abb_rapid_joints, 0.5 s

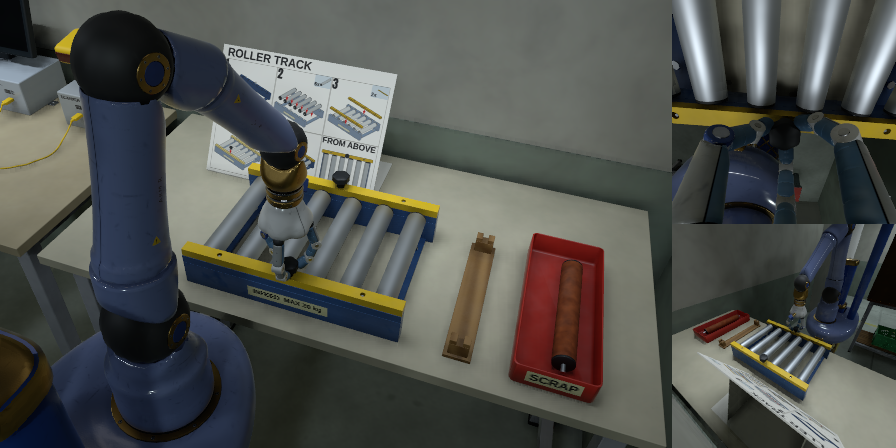R joints 4 3 -11 136 1 42 100, 344 -74 110, -1 0 -100, -43 -90 0, 28, tips 0 -22 146, 21 9 146, -17 13 146. Torso joints 537. Base. Camera -332 -387 841, 72 24 -65, 33 -94 2
MoveAbsJ [4.0,3.4,-10.8,135.6,0.7,41.6,99.9], vmax, fine, tool0;
g_MoveTo 28.2;
Set_thumb [0.0,-21.6,146.0];
Set_index [21.2,9.0,146.0];
Set_middle [-17.0,13.3,145.6];
Set_torso [537.3];
Set_base [0.0,0.0,0.0];

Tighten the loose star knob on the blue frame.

MoveAbsJ [2.5,3.3,-12.4,135.7,0.7,41.4,133.0], vmax, fine, tool0;
g_MoveTo 13.4;
Set_thumb [0.0,9.7,127.5];
Set_index [-20.0,-6.0,116.0];
Set_middle [13.2,-12.9,118.5];
